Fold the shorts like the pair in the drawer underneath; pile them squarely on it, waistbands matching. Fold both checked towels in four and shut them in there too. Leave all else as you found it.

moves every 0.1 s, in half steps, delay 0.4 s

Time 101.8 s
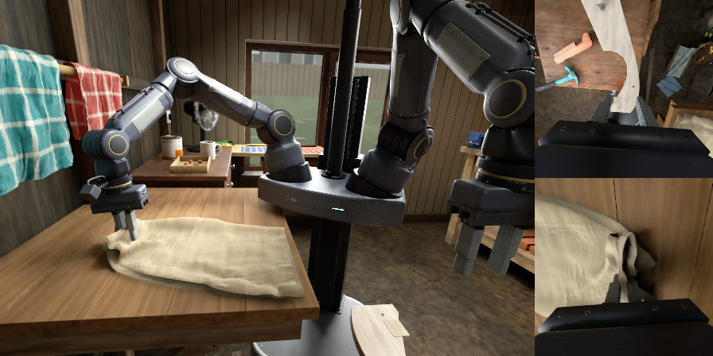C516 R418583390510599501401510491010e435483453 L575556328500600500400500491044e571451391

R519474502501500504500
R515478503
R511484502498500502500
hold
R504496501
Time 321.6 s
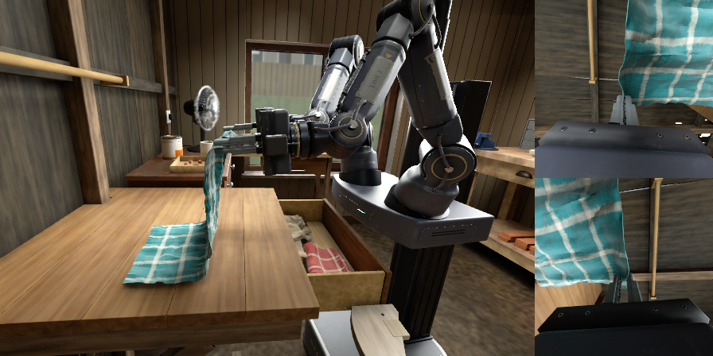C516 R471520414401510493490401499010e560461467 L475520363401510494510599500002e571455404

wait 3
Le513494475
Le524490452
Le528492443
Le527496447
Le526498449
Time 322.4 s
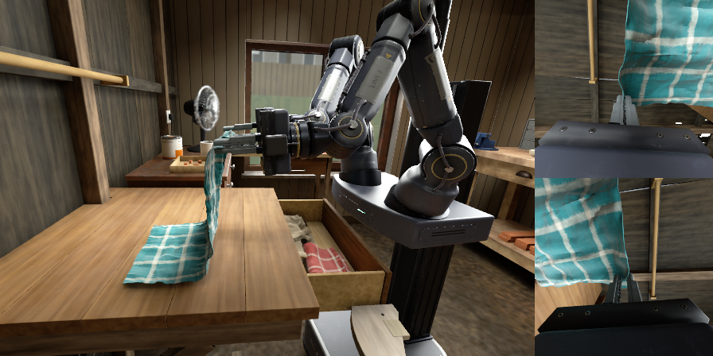C516 R471520414401510493490401499010e560461467 L475520363401510494510599500002e572455402

Le522500452
Le521502455
Le519504457
Le518504461
R500494508500498500500 L504494509500498498500
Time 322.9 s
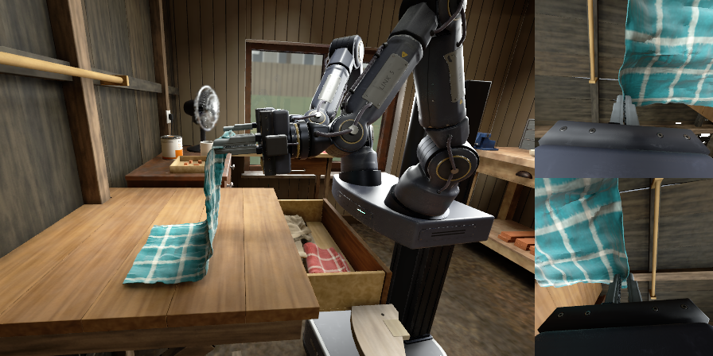C516 R471520414401510493490401499010e560461467 L475520363401510493510599500002e579454388

R499490516500496498500 L508488519502496498500
R498486527501492496500 L511482532501492496500
R497484533503488495500 L514480538501488494500
R496482536501488494500 L517478539501488494500
R496480536501488494500 L517478541503488495500
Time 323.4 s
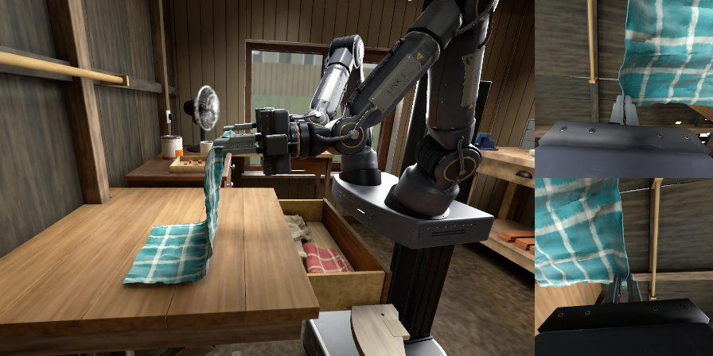C516 R471519415401511492489401499010e560459469 L476519365401511492511599501002e584453382

R496480536501488494500 L517478539503488495500
R496482536503488495500 L515478542503488493500
R496482536503488495500 L515476542501488494500
R496480536501488496500 L517478541501486494500
R496480536501488494500 L519478539503486493500
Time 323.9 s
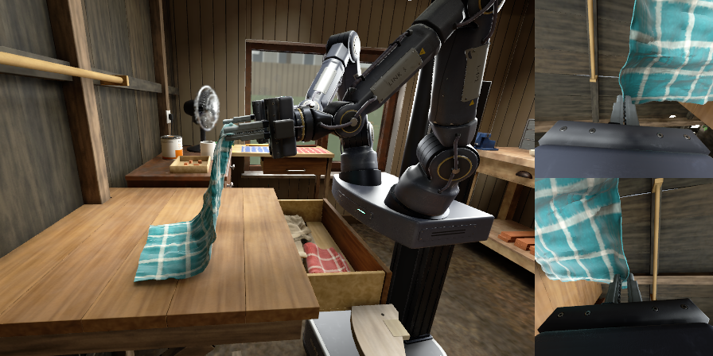C516 R470515423403516482485401496010e561453483 L479514373403515483515599504002e592449388

R497480535501488494500 L517478539503488495500e523494520
R497480533503488493500 L516478537503488495500e518494517
R495480534503488495500 L516478537503486493500
R496480536501488496500 L517478539503486493500
R497482535501488494500 L517480539501488494500
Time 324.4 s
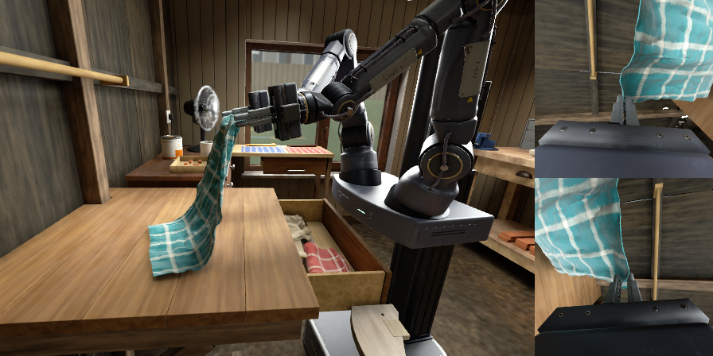C516 R468511432406521472480402493010e563450497 L483509384406521472520598507002e599446395

R497480533501488494500 L519478539501488496500
R497480533501488496500 L519478539503488495500
R497480535503488495500 L517478539503488493500
R497482533503488493500 L516478537503486493500
R497482533501488494500 L519480539503486493500
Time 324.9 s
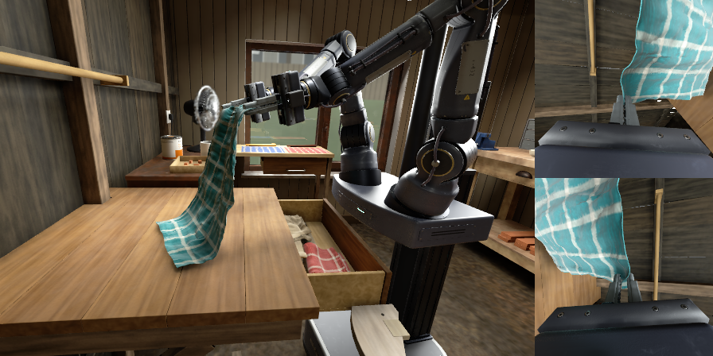C516 R467505442412527462475404488010e567448510 L487503395412527462524596511002e603445400

R497480533501488494500 L519480539503488493500
R498482529501490496500 L515482532501490496500
R500488518502494498500 L511488522502494498500
R500492510 L506494511502496498500
R500494502500498500500 L505496503
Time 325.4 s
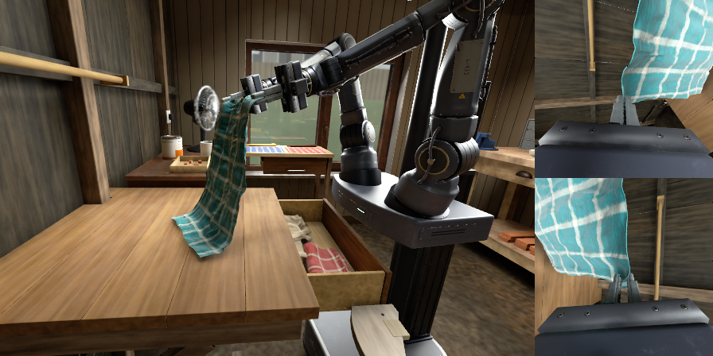C516 R465502450418532453472405484010e570448521 L491498405418532453528595516002e604444405

hold
hold
R504498499
hold
R504498499
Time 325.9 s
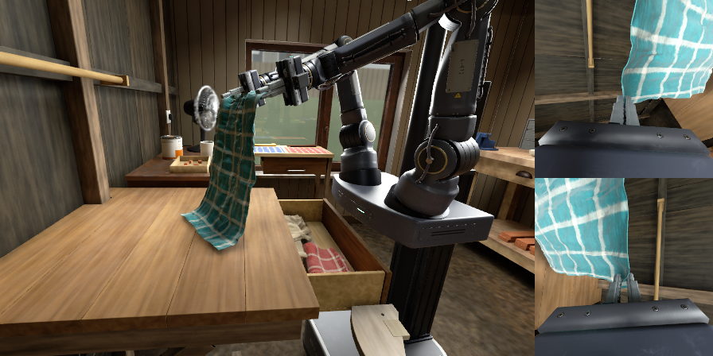C516 R465499454420534450471406482010e571449524 L493496409421534450529594518002e604444407

R503498495 L503500497
hold
hold
hold
hold
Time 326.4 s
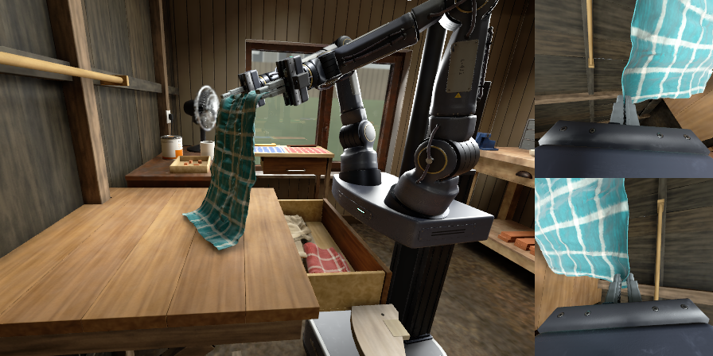C516 R465500453421534450471406482010e571449524 L493496409421534450529594518002e604444407

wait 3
R504492499e499496504 L502492500
R504478499e499482504 L502480500e501482504
R502462500e500466500 L502464500e500466502
R502448500e503456497 L502450500e500458500
R504444499e507454494 L503444497e501456496
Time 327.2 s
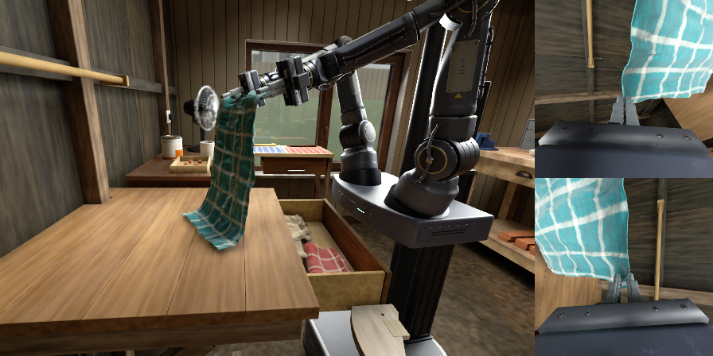C516 R465499453420534450471406482010e571448524 L493495408421534450529594518002e604444406

R504452499e503456497 L504452499e502458498
R502454498e500458498 L502456500e498458500
R502456500e498458498 L502456500e498456502
R502456500e500458500 L502456500e498458500
R504456499e498458500 L504458501e498458500
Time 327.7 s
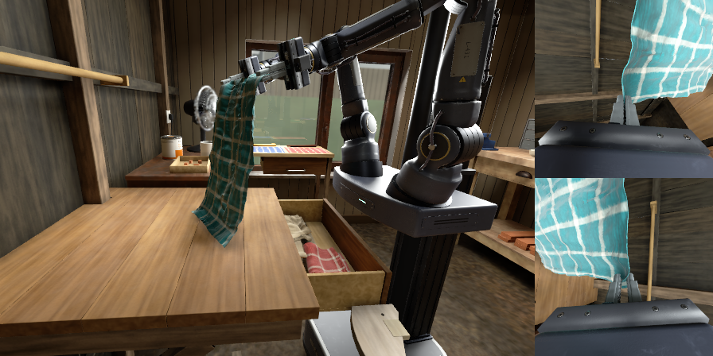C516 R465487453420534450471406482010e572438523 L493484408421535450529594518002e605434406

R504462499e495460503 L502464500e497458503
R504474499e489466506 L502474500e495462507
hold
R502496500
hold
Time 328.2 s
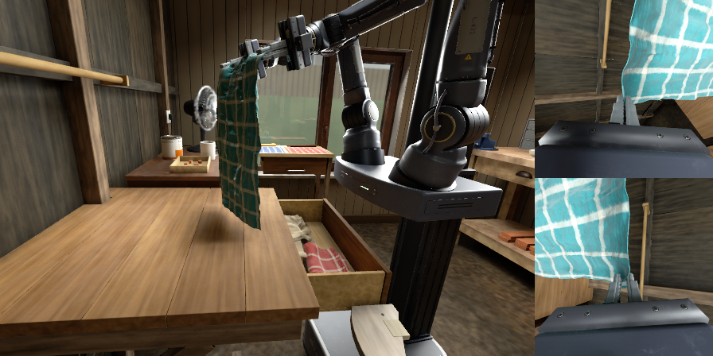C516 R465476453421534450471406482010e572427524 L493473408421534450529594518002e605423406

hold
hold
hold
hold
hold
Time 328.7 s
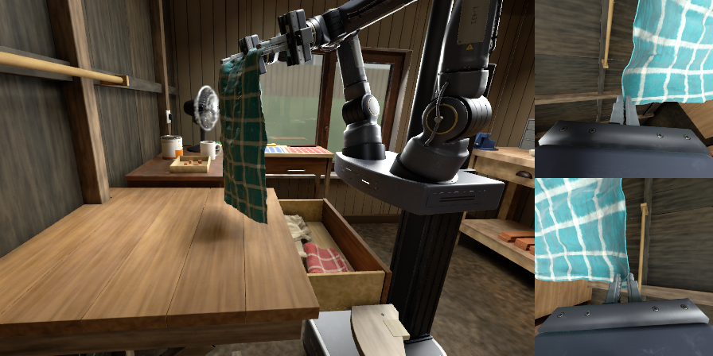C516 R465475453421534450471406482010e571424524 L493471408421534450529594518002e604420407

B500499501
B498495508
B495488522
B493479537
B490471551
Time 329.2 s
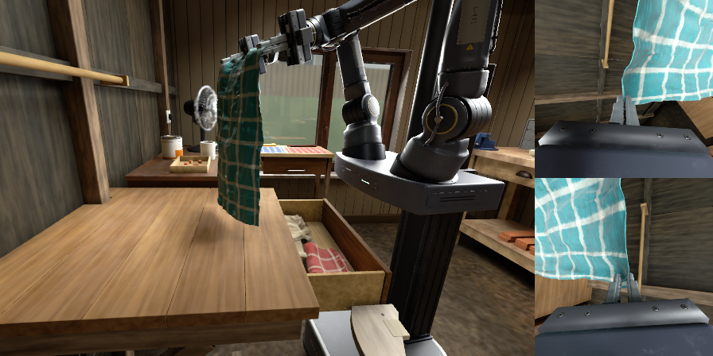C516 R465475453421534450471406482010e571424524 L493471408421534450529594518002e605420407

B489465561
B487460570
B487458574
B487459572
B488462568
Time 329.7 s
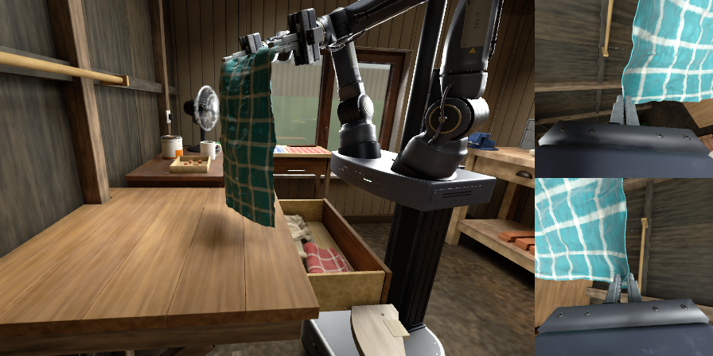C516 R469475443429534439474406478010e563424529 L503471403429534439526594522002e614420418

B489466561
B491472550
B493480536
B496489520
hold
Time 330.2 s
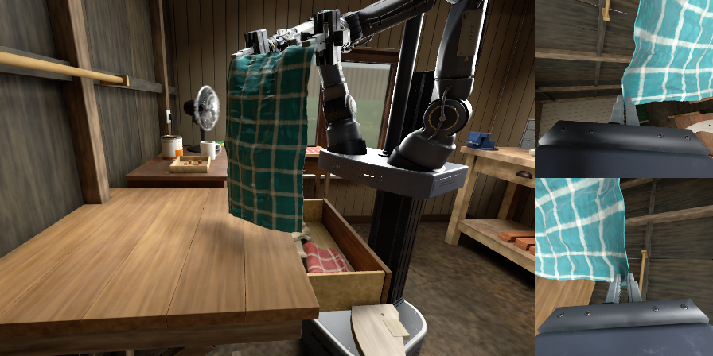C516 R478475428446534423480406472010e548424535 L521471398446534423520594528002e625420440

hold
hold
hold
hold
R502498502
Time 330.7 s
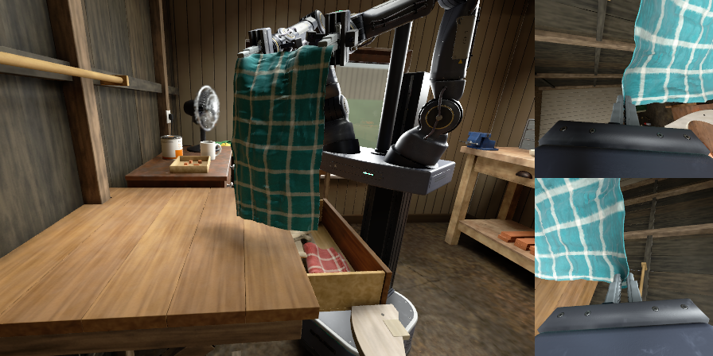C516 R481475424452534420482406471010e544424535 L526471397452535420518594530002e627420446

hold
hold
hold
hold
hold
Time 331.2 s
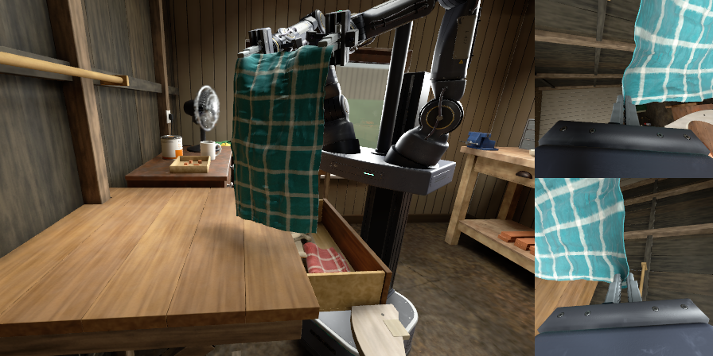C516 R481475424452534420482406471010e544424536 L526471397452534420518594529002e627420446

hold
hold
hold
hold
hold
